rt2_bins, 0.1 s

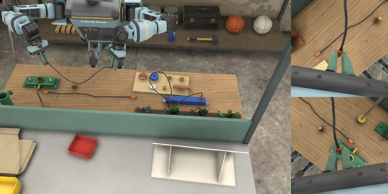R 508 -240 203, 28 22 -93, 78 -62 8, 12. L 518 173 203, 29 -22 -93, -77 -63 -9, 12. Base. Camera 1731 450 1398, -64 -5 -77, -7 100 -1

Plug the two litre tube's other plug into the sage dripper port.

0 122 138 133 138 122 121 255 121 130 134 119 124 136 255 128 128 128
